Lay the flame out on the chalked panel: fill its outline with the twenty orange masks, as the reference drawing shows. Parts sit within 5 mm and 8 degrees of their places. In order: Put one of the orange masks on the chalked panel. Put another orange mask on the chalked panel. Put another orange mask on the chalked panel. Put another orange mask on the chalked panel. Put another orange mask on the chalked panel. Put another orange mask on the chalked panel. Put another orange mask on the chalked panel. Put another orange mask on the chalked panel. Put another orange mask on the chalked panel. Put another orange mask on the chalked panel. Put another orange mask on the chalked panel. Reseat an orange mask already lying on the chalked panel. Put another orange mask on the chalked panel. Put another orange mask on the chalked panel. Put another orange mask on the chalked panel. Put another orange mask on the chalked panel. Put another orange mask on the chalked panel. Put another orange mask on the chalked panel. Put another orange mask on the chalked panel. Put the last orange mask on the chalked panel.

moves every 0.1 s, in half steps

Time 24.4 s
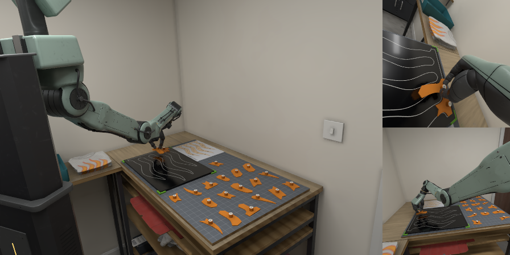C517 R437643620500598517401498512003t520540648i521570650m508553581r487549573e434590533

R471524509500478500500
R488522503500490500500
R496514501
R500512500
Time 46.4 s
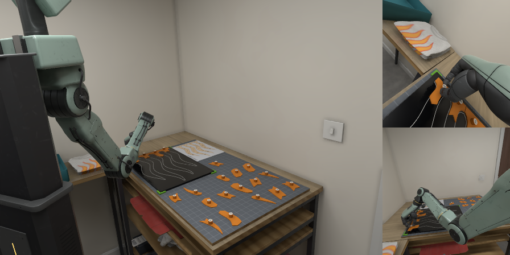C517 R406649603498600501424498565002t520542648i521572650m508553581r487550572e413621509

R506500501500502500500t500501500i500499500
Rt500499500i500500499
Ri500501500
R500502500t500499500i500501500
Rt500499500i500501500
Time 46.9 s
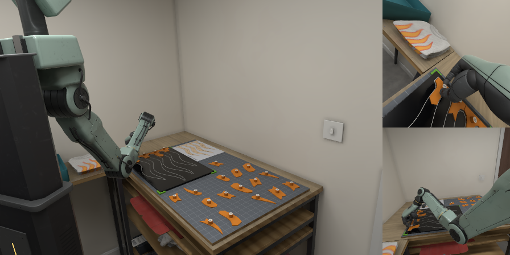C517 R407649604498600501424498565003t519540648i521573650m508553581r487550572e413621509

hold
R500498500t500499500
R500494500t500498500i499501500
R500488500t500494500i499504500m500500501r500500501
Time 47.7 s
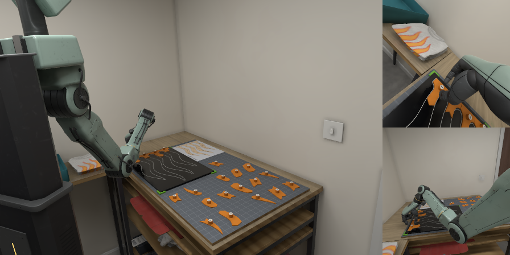C517 R408644603498600502427498568013t519534648i520579650m508553584r487549578e414620509

R549478472500538500500
R574486456500556500500m499500503
R592494445500570500500m499500503
R601498441500578500500
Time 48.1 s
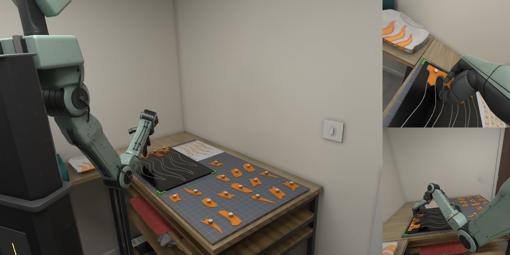C517 R426641593498600502465497594013t519533648i521579650m508553588r487548579e415627497

R605500438500580498500m500500502
R607502438500580498500
R607502438498582499500
R605500438498582499500
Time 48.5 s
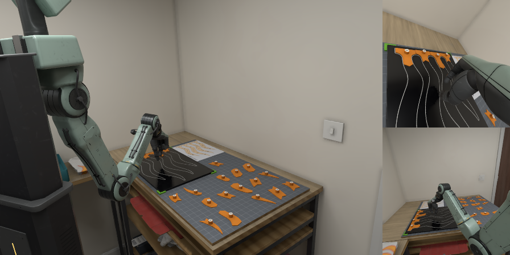C517 R449641579499600503527498596013t519533648i521579650m508552589r487548579e414632484

R605500438500580498500
R607500438500580498500
R607502438498582499500
R605500440497582497500
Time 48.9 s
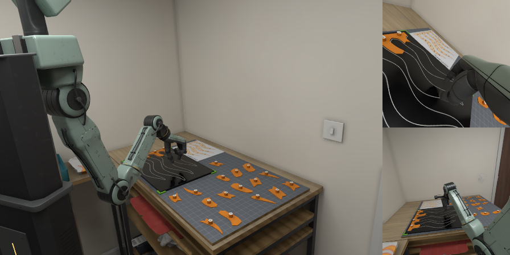C517 R472641565500600503578498563013t519533648i521579650m508552589r487548579e414633480

R605500440497582497500
R605500438498582499500
R605500440498582499500
R605500440498582499500
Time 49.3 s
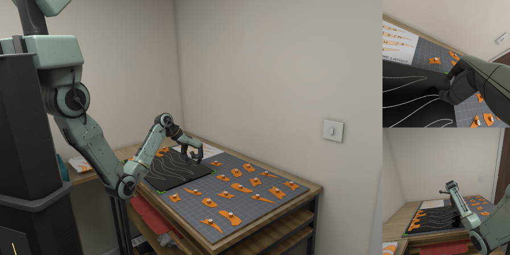C517 R492641553501600502599498513013t519533648i521579650m508552589r487548579e420631485

R605500440496580499500
R605504440496580499500
R601508441498578499500
R588512448498568499500
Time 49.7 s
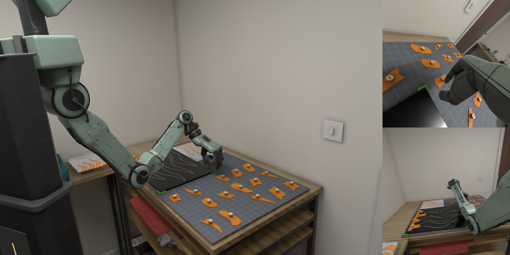C517 R518642538501600500586499449013t519533648i521579650m508552589r487548579e434624493

R569514461498554499500
R543516475498534499500
R520516489498516499500
R507514496
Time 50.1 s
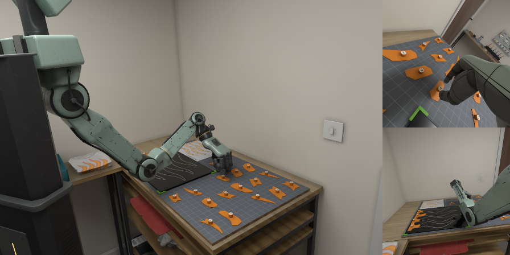C517 R526646533502600498572498431013t519533648i521579650m508552589r487548579e442618496

R502508500
R500504500
hold
hold
hold
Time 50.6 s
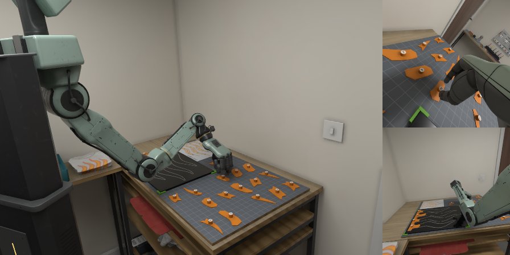C517 R526647533502600498572497431013t519533648i521579650m508552589r487548579e441618496

R500510502t500502501i500499501
R501520504t501500500i499500500
R500520502t501504499i500497499m500500498r500501498
R500514500t500502500i500498500m500500501r500500501
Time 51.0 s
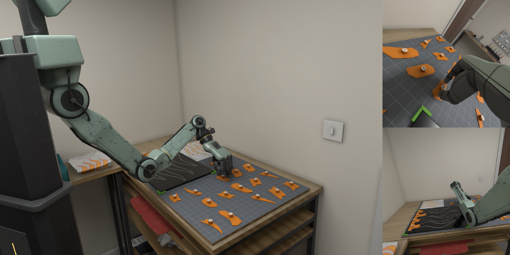C517 R526650534502600498572497431012t520534649i520579650m508552589r487548579e441619495

R500508500t500504500i501495500m500500501r500500501
R500504500i501493501
R500502500t500503500i501496500
Rt499503500i500496500
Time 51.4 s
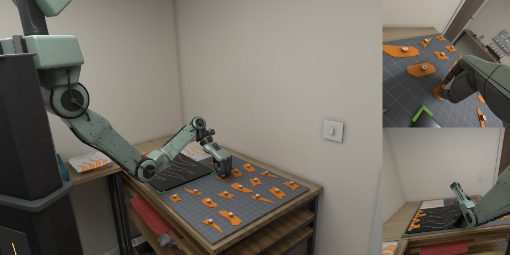C517 R526651534502600498572497431005t520538648i521572650m508552590r487548580e441619495

Rt500503500i500497500
Rt500504500i499500500
Rt500502499i500497499m500500499r500500499
R500492500t500503499i501495498m500500496r500500497
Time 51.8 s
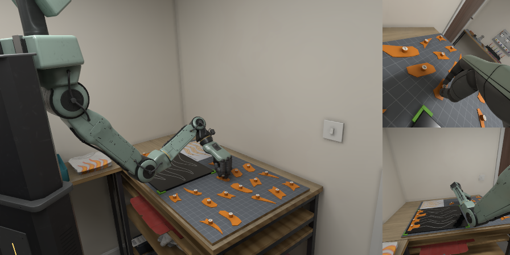C517 R526651534502600498572497431003t520540649i521572650m508553589r487548580e441619495

R498482500t500504499i501493498r500500496
R497468503500498500500m500500496
R496460507500494500500i501496499m500500496r500500496
R486458520500480500500m500500496
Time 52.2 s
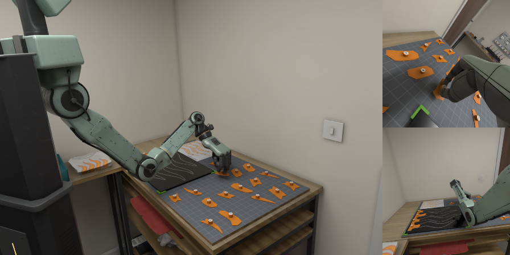C517 R525644535502600498575497434003t519540649i522570650m508553584r487548575e441618496

R473464533500462500500r500501497
R459478551500444500500
R447490564500430500500
R443496571500422500500
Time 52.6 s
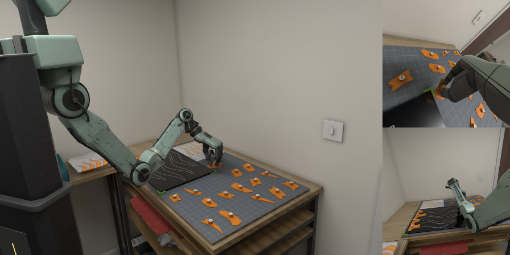C517 R515640547503600499597497474002t519540649i522570650m508553582r487549573e435622495

R443498573500420500500
R443500573502418501500
R441502573502418501500
R441502573502418501500t502505499m500500499r500501499
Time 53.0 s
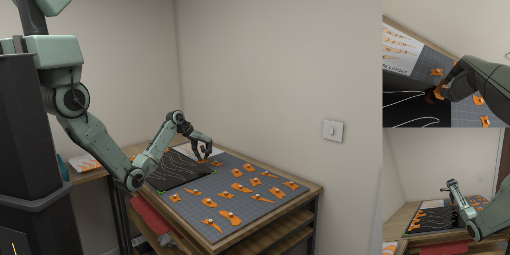C517 R503640563503600500593498536002t519540649i522570650m508553582r487549573e428626491

R442500575502418501500
R444500575502418501500
R444500575502418501500
R442500575502420501500
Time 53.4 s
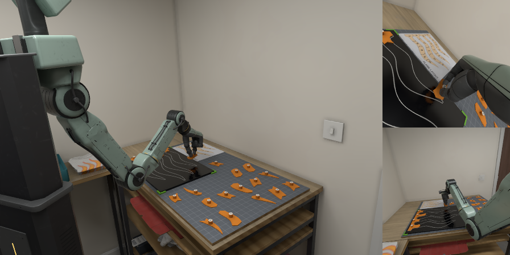C517 R490640580502600501554498584002t520540649i522570650m508553581r487550572e429625492

R442500575502418501500
R442500575501418504500
R441500573501420504500
R443500573502420501500
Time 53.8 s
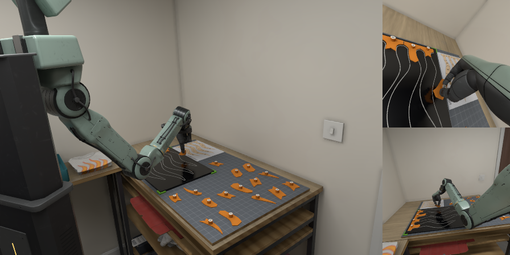C517 R477640597501600502495498600002t520540649i522570650m508553581r487550572e435619501

R445500571502422501500
R451502561501432504500
R459504553501442504500
R462506548500448502500
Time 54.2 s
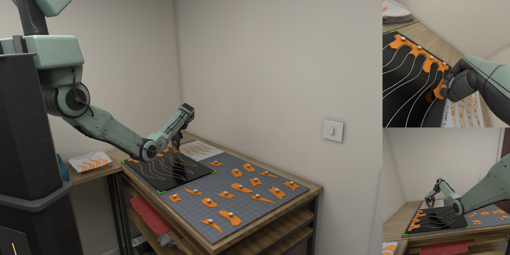C517 R466641610499600502448498585002t520540649i522570650m508553581r487550572e440606515

R467512543500454500500
R471516536500460500500
R474518531500466502500
R484520520500478502500
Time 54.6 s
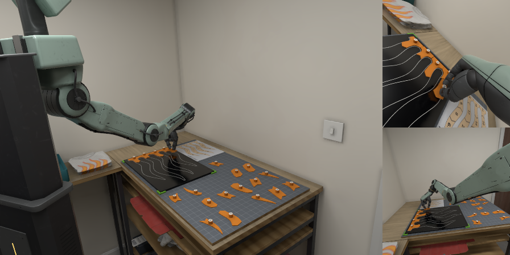C517 R460645617498600501425498566002t520541649i522570650m508553581r487550572e443593526

R492522510502488500500
R497518503
R498512500
R500508500
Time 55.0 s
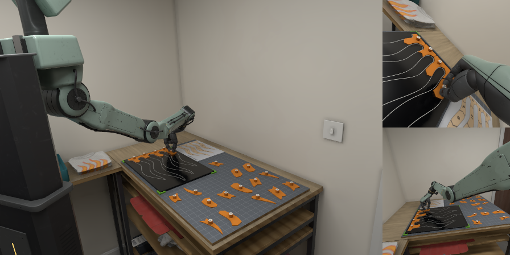C517 R459648618498600502423498564002t520541649i522570650m508553581r487550572e443590528

R500506500
hold
hold
R502502500500508500500
R502502500500514500500
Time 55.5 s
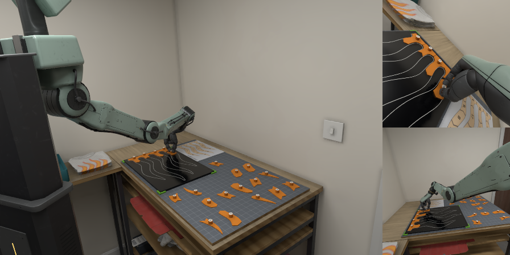C517 R460649618498600502425497566002t520541649i522570650m508553581r487550572e443591527

R501500498500512500500
R502500500500508500500
hold
hold
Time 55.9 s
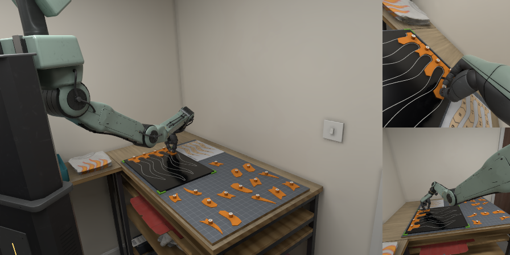C517 R460649618498600502429497571002t520541649i522570650m508553581r487550572e442594526

hold
R498500500
R497500503500502500500t501503499i500498500
Rt500501500i500499500
Rt500499500i500501500
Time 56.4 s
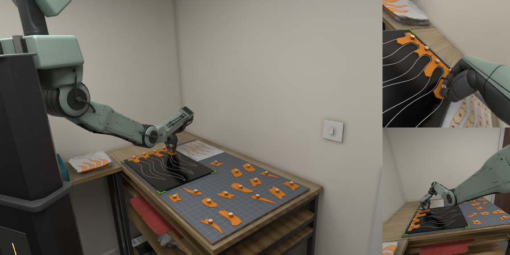C517 R459649618498600502430497571002t520540649i522570650m508553581r487550572e441594526

hold
Rt500499500i500501500
Rt500499500i500501500
Rt500497500i499503500
hold
Rm500500501r500500501
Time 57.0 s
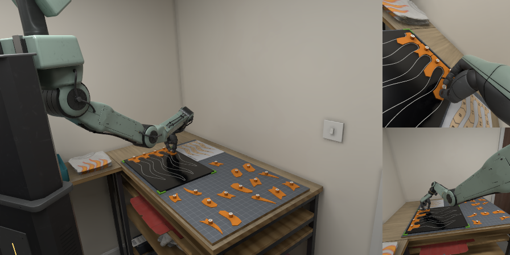C517 R459649618498600502430497571006t520538649i522573650m508553581r487550572e441594526

Ri500502500m500499504r500499504
Rm500500506r500498505
R500496500i500501500m500499504r500499504
R500494500t500499500i499502500m500500503r500499503
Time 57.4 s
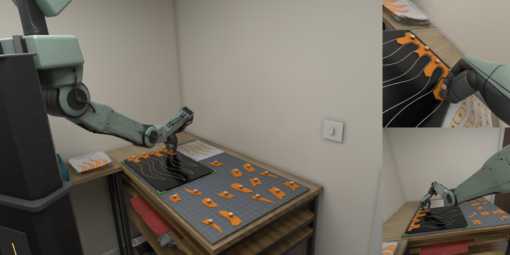C517 R459649618498600502430497571008t520536649i521575650m508552586r487549576e441594526

R500490500t500496500i499504500m500500503r500500503
R500486500
R502482500
R509478494500502500500
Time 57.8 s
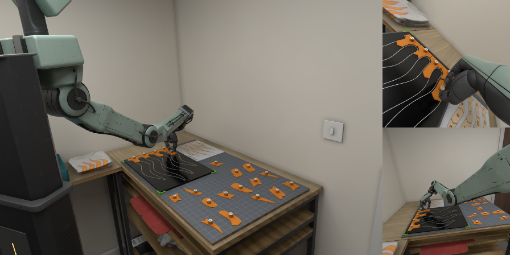C517 R460646618498600502430497571013t520533649i521579650m508552589r487549579e442594526

R526478479502510500500
R543480463501516498500
R565486446503524495500
R583494433503530495500
